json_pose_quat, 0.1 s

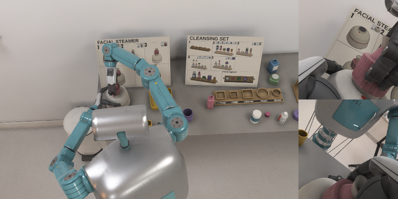R 562 -159 151, 0 0 -100, -78 63 0, 53, tips 16 13 124, 22 81 125, 4 81 125. L 563 -147 81, -8 -94 -34, -100 8 -1, 96, tips 16 20 119, 22 -114 120, 5 -115 121. Base. Camera -472 162 1604, 49 -25 -83, -52 -85 -5
{"right": {"position": [0.562, -0.159, 0.151], "rotation": [0.002, -0.430, 0.903, 0.000], "gripper": 0.053, "thumb": [0.016, 0.013, 0.124], "index": [0.022, 0.081, 0.125], "middle": [0.004, 0.081, 0.125]}, "left": {"position": [0.563, -0.147, 0.081], "rotation": [0.421, 0.553, -0.604, 0.391], "gripper": 0.096, "thumb": [0.016, 0.020, 0.119], "index": [0.022, -0.114, 0.120], "middle": [0.005, -0.115, 0.121]}, "base": [0.000, 0.000, 0.000]}

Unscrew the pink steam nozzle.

{"right": {"rotation": [-0.001, -0.446, 0.895, -0.003], "gripper": 0.039, "thumb": [0.016, 0.014, 0.124], "index": [0.022, 0.082, 0.125], "middle": [0.004, 0.081, 0.126]}, "left": {"position": [0.562, -0.148, 0.079], "rotation": [0.423, 0.553, -0.604, 0.388], "thumb": [0.014, -0.011, 0.125], "index": [0.021, -0.099, 0.125], "middle": [0.005, -0.098, 0.124]}}
